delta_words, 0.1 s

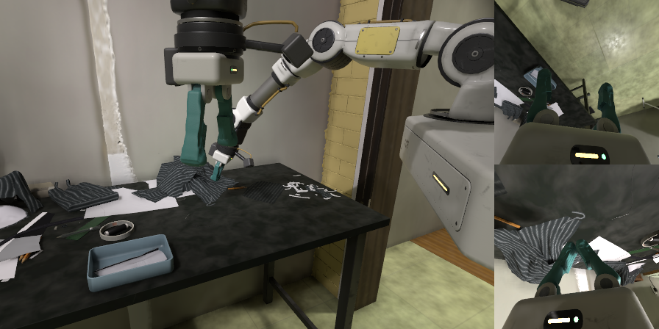R -91 310 851, -35 93 9, -26 -1 -97, 0. L -36 75 307, 0 100 0, -31 0 -95, 72. Camera 405, 1 30 95, 100 -2 0

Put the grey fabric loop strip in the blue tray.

R left 4 down 18 near 3 cw 9 open 12 L right 0 tipaway 0
